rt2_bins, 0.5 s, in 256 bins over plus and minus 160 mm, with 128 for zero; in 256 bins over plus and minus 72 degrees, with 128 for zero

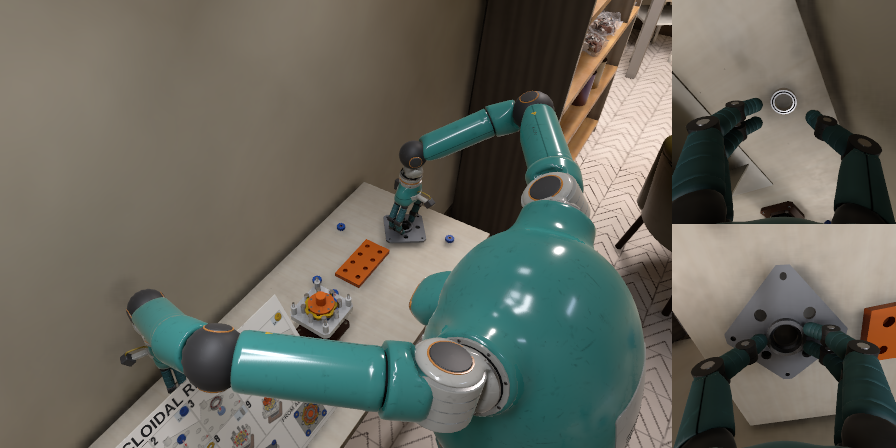R 418 -369 30, 1 2 -100, 15 99 2, 40, tips 0 -27 145, 12 29 147, -12 30 146. L 575 344 52, -1 0 -100, 86 -51 -1, 48, tips 0 33 145, 12 -31 147, -12 -32 146. Base. Camera -82 642 1082, 43 -59 -69, -82 -58 -2

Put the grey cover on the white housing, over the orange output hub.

0 127 170 188 128 129 116 205 128 128 128 128 128 128 128 128 128 128 128 128 128 128 128 158 128 128 128 128 128 128 128 128 128 128 128 128
